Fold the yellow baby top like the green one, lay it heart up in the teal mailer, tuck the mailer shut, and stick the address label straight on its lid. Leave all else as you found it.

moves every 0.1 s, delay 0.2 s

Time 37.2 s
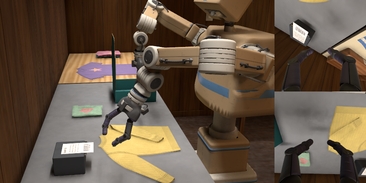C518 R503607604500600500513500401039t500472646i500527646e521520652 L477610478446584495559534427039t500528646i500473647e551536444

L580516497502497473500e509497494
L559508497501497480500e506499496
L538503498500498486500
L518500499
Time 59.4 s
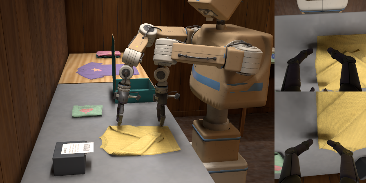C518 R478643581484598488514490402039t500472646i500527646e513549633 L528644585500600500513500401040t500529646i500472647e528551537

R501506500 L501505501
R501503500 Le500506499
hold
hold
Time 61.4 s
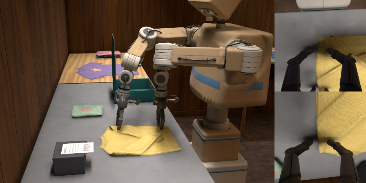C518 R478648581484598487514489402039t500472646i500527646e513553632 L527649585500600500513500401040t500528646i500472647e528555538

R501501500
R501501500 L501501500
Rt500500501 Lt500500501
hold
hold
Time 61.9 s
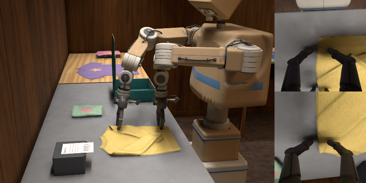C518 R478648581484598488514490401039t500472646i500527646e513553632 L527649585500600500513500401040t500529646i500472647e528555538

hold
Rt500505500i500496500 Lt500494500i500505500
hold
Rt500505500i500496500 Li500505500
Rt500505500i500496500 Lt500495500i500505500
Rt500505500i500496500 Lt500495500i500505500
Rt500505500i500496500 Lt500495500i500505500
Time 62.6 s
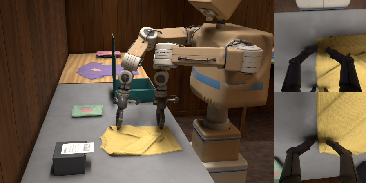C518 R477648581484598488514490401033t500475646i500525646e513553632 L527649585500600499513499401032t500525646i500476647e528555539

Rt500505500i500496500 Lt500495500i500505500
Rt500505500i500496500 Lt500495500i500505500
Rt500505500i500495500 Lt500495500i500505500
Rt500504500i500495500 L502500500t500495500i500505500
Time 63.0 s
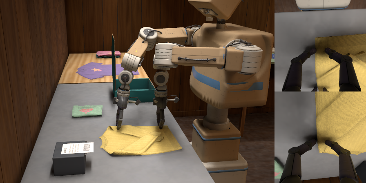C518 R477648581484598487514490402023t500481646i500520646e513553632 L527649585500600499513499401022t500520646i500482647e528555539

Rt500504500i500495500 Lt500495500i500505500
R502501500t500504500i500495500 L501501500t500495500i500505500
Rt500504500i500495500 Lt500495500i500505500
Rt500504500i500495500 Lt500495500i500505500
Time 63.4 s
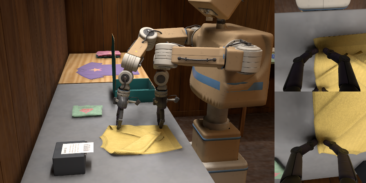C518 R477648581484598487514489402013t500486646i500516647e513553632 L528648585500600500513500401011t500515646i500487647e528555538

R501501500t500504500i500495500 Lt500495500i500506500
Rt500504501i500494500 Lt500495500i500506500
Rt500504501i500494500 Lt500500501i500506499
R502502501t500505500i500499500 Lt500501500i500507499
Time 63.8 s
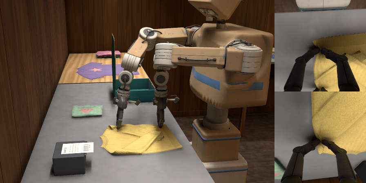C518 R477648581484598487514489402004t500491646i500512647e513553632 L527648585500600500513500401001t500510646i500492647e528555538

Rt500507499i500499499 Lt500491496i500514493
Rt500505498i500493497 Lt500480490i500528483
R502502500t500514492i500476489 Lt500471483i500539471
Rt500523485i500462477 Lt500470482i500540469
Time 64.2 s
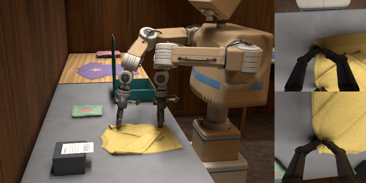C518 R477648581484598487514489402002t500494647i500512648e513553632 L527648585500600500513500401000t500510646i500495648e528555538

R502501500t500528481i500457470
Ri500457471
hold
R502501501
R502502501
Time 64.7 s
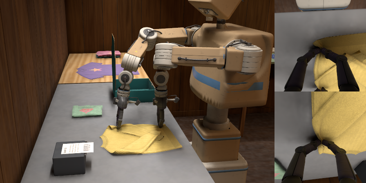C518 R477648581484598487514489402000t500495646i500511647e513553632 L527648585500600500513500401000t500509646i500494647e528555538

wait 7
R502499501 L502498500
R502496500 L502496500
R502493499501500500500 L501493499
R502490499t500525484i500460474 L502491498
R502488498t500520489i500468482 L502490497501500500500
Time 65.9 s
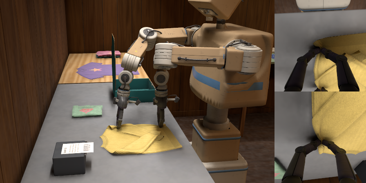C518 R477648581484598487514489402000t500495646i500511647e513553632 L528648585500600500513500401000t500509646i500494647e528555538

R502488497500499500500t500514493i500476489 L502490497502500500500
R502489496t500513493 L502490496503501501500
R502489495499500499500 L502490495503500501500
R502489494498500499500t500514493 L502491495503500500500
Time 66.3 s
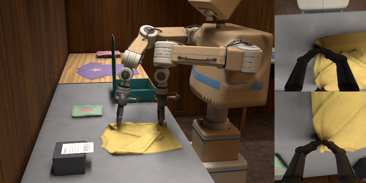C518 R478644580484598487514490402000t500494646i500511647e513550632 L528644584500600502513502401000t500509646i500494647e528552535

R502491494i500477489 L502493495503500500500
R502493495 L502494495503500500500
R502494496499500500500 L502495495503500500500
L501496497
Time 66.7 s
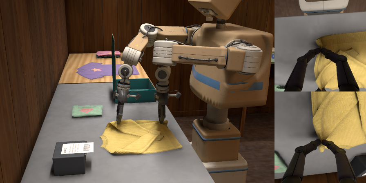C518 R478640577485598486515488402000t500494646i500511647e514548631 L528641582499600506512507401000t500509646i500494647e526551529

R501498499
hold
hold
hold
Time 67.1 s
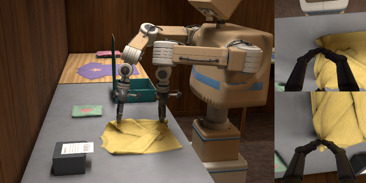C518 R478639576485598485515487402000t500494646i500511647e514548631 L528640581499600509513509401000t500509646i500494647e526550526

hold
R502497498499500501500 L502498497502500501500
R502495495498499501500 L502497494504500501500
R502494493497499500500 L503497492505500501500
R502494492497500500500 L503497490506500501500
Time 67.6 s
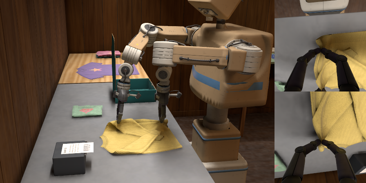C518 R478638575484597484515486402000t500494646i500511647e514548631 L528639580498599511512511401000t500509646i500494647e526550525

R503495491496500500500 L503497490507500501500
R503496489496499501500 L503498490508500501500
R503496489496499501500 L503499490509500501500
R504497488496499500500 L503499490509500501500
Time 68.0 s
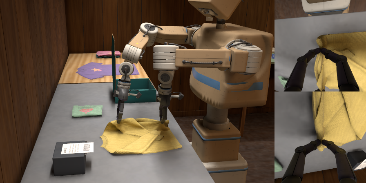C518 R479636571485596479516481403000t500494646i500511647e514547631 L529639577497598521512521403000t500509646i500494647e526552515

R503499489495499500500 L503500490509500501500
R503500489495499500500 L503502491509500501500
R503501489495499500500 L503503493508500501500
R503502490495499501500 L503503493508500501500
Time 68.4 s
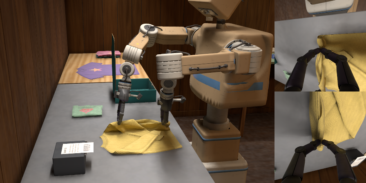C518 R479636566484595472517475405000t500494646i500511647e514548631 L530639572496594534512534407000t500509646i500494647e528556500

R502503491496499501500 L503503494508500501500
R502504492497499500500 L502504495507500502500
R502504493497500500500 L502504497506500501500
R502503496497500500500 L501503498505500501500
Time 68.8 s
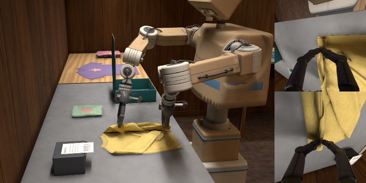C518 R480638561484593466519469407000t500494646i500511647e513551631 L531641570494589545511545412000t500509646i500494648e532562488

R502501498 L501501499
R501499500
hold
hold
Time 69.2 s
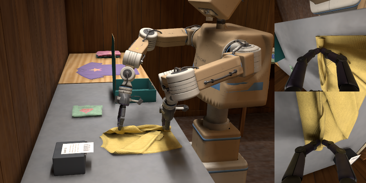C518 R480639559485592464519467408000t500494646i500511647e514553631 L531642569493587550511550414000t500509646i500494648e536566482

hold
hold
R501498502 L501498502
R501498503
L501499502
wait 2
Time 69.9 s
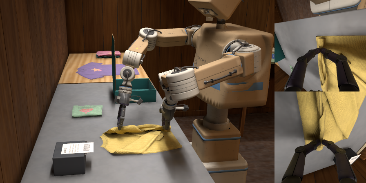C518 R480639559485592464519467408000t500494646i500511647e513553631 L531642569493587550511550414000t500509646i500494648e536566482

hold
R502500501t500511494i500480490 L501500501498500500500t500475485i500536474
R502501501t500498498i500494496 L501501501496500499500t500492494i500515489
R501502501t500483500i500511499 L501501501495500499500t500512499i500488498
R501503501t500479500i500518499 L501502501494500499500t500519500i500478499
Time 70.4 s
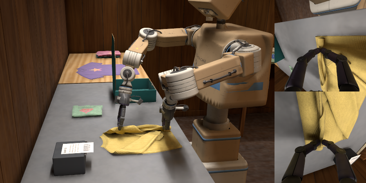C518 R480639559485592464519467408000t500494646i500511647e513553631 L531642569493587548511549413000t500509646i500494648e536566483

R501503501t500480501i500520501 L501502501493501499500t500522502i500475501
R501502502t500490500i500512501 L501501501493500499500t500512501i500483501e490489518
R502501502t500497500i500504500 L501500500493500499500t500503500i500494500
R502500501 L501499499492500499500t500499500
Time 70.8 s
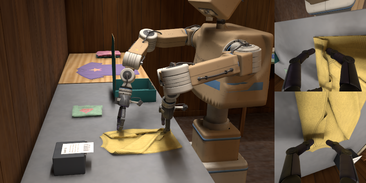C518 R480641559485592464519467408037t500472646i500526646e514554630 L531644569495591540511541409037t500528646i500475646e532564489

R501499500499500500500t500501500 L501499499492500499500
R501499499 L501499498491500499500
R502498498498499501500 L501499498492500499500
R502498497 L501499498492500499500
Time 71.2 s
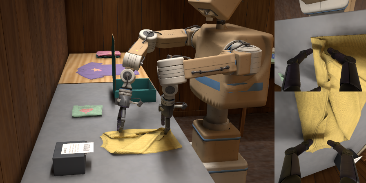C518 R480642559485592463519466408040t500471646i500528646e513555631 L531644568496595530512530405040t500529646i500472646e529559496

R501498497 L501499497493500499500
R502498497499500500500 L501498497494500499500
R502498498 L502498498495500499500
R501498499499500501500 L502499499495500500500
